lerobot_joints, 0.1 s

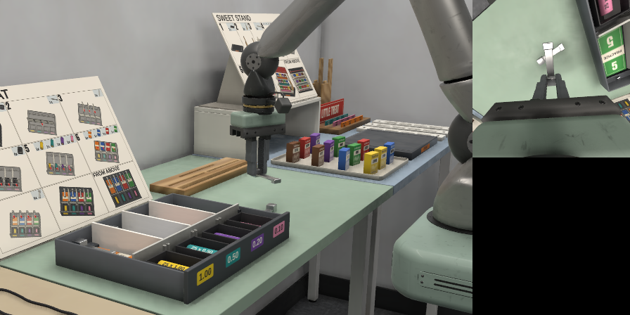R joints -11 18 -2 118 1 44 32, 464 67 94, -1 0 -100, 40 92 0, 17. Torso joints 449. Base. Camera -153 1224 415, 49 -84 -22, -86 -50 2
{"j1.pos": -10.6, "j2.pos": 17.9, "j3.pos": -1.8, "j4.pos": 118.0, "j5.pos": 0.8, "j6.pos": 44.3, "j7.pos": 31.6, "grip.pos": 15, "t1.pos": 449.1, "forward.pos": 0.0, "left.pos": 0.0, "turn_left.pos": 0.0}

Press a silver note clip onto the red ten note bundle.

{"j1.pos": -14.0, "j2.pos": 21.5, "j3.pos": 0.1, "j4.pos": 112.4, "j5.pos": 0.0, "j6.pos": 46.4, "j7.pos": 33.0, "grip.pos": 0, "t1.pos": 449.1, "forward.pos": 0.0, "left.pos": 0.0, "turn_left.pos": 0.0}
